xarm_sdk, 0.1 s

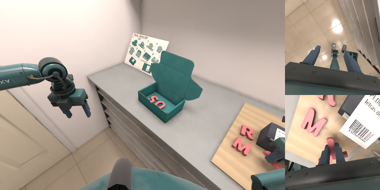R 189 -519 908, 1 1 -100, -18 -98 -1, 16. L 447 209 990, -1 0 -100, -10 -100 0, 70. Base. Head -9 41. Camera 113 -13 1360, 74 -11 -66, -15 -99 0
right.set_servo_cartesian([189.2, -519.2, 908.4, -179.5, -0.2, -10.5])
right.set_gripper_position(120)
left.set_servo_cartesian([447.3, 209.1, 990.4, -179.9, 0.7, -5.6])
left.set_gripper_position(538)
base.move(0.0, 0.0, 0.0)
head.move(-8.6, 41.2)

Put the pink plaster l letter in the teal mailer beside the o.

right.set_servo_cartesian([188.8, -519.1, 954.1, -179.4, -0.1, -10.5])
right.set_gripper_position(56)
left.set_servo_cartesian([447.5, 209.2, 990.7, -179.9, 0.7, -5.6])
base.move(0.1, 0.1, 0.0)
